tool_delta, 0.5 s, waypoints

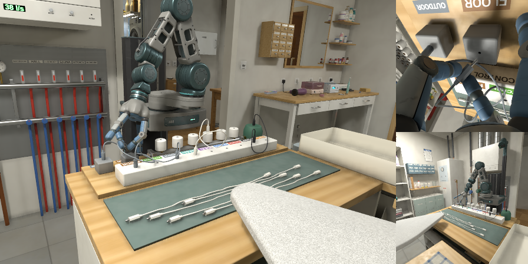R -232 301 852, -16 87 -47, 95 0 -31, 8, tips 0 -13 157, 98 0 155, 0 14 157, -106 0 152. Base. Camera 1180, 1 28 96, 100 -4 0

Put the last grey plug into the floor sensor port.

R501500504501500500492t500506497i500500500m500491496r500500500
